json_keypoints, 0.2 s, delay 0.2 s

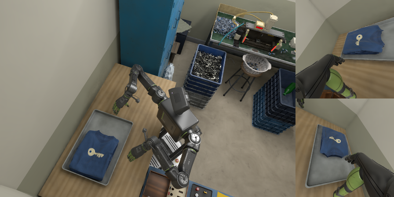R 339 -300 1052, 0 1 -100, 100 9 0, 96, tips 15 -12 123, 21 106 124, 4 106 125, -13 107 122, -28 105 102. L 425 66 1050, -5 1 -100, -97 22 5, 96, tips 15 12 123, 21 -104 125, 4 -106 125, -13 -106 121, -28 -105 102. Base. Camera 705 406 2490, -35 -41 -84, -84 54 9
{"right": {"points": [339.1, -301.2, 1172.0, 281.5, -305.8, 1051.9, 397.0, -295.1, 1052.1], "thumb": [15.2, -12.3, 122.8], "index": [21.2, 105.6, 124.3], "middle": [4.1, 106.5, 125.0], "ring": [-12.5, 106.7, 121.7], "little": [-28.0, 104.5, 102.1]}, "left": {"points": [430.4, 64.7, 1170.3, 368.0, 78.2, 1053.3, 481.1, 52.9, 1047.6], "thumb": [15.2, 12.0, 123.0], "index": [21.1, -104.4, 124.7], "middle": [3.7, -105.8, 125.4], "ring": [-12.7, -106.5, 121.4], "little": [-28.4, -104.6, 102.1]}, "base": [0.0, 0.0, 0.000]}

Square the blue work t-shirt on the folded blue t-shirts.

{"done": true}
